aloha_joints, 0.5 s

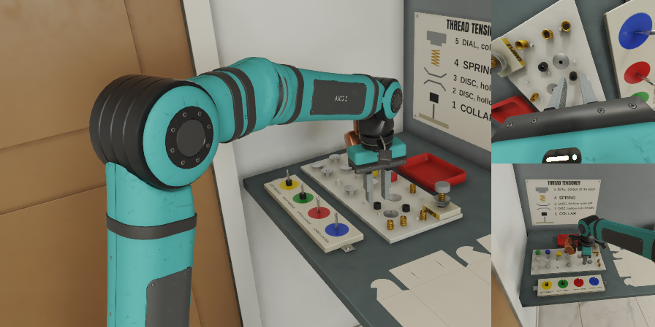R joints -30 12 98 0 70 -51, 667 353 45, 0 0 -100, -99 16 0, 25. Camera 163 -444 600, 24 87 -43, 94 -32 -14
[-0.526, 0.206, 1.706, 0.005, 1.225, -0.891, 0.23]

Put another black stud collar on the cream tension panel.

[-0.526, 0.213, 1.729, 0.004, 1.195, -0.889, 0.23]
